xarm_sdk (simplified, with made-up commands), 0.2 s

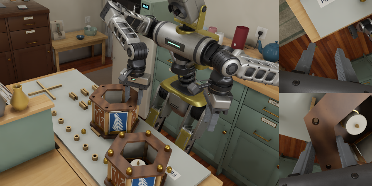R 409 79 159, 0 0 -100, 50 -86 0, 39. L 366 396 231, 0 -1 -100, -65 -76 0, 38. Base. Camera 1009 726 735, -60 -61 -52, -75 66 8
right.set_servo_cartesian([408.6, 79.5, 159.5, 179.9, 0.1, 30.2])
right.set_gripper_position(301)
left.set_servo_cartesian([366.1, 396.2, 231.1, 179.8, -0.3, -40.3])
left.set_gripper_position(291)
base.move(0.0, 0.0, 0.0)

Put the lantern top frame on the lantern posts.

right.set_servo_cartesian([408.6, 79.5, 148.5, 179.8, 0.1, 30.2])
right.set_gripper_position(232)
base.move(-0.1, 0.0, 0.0)
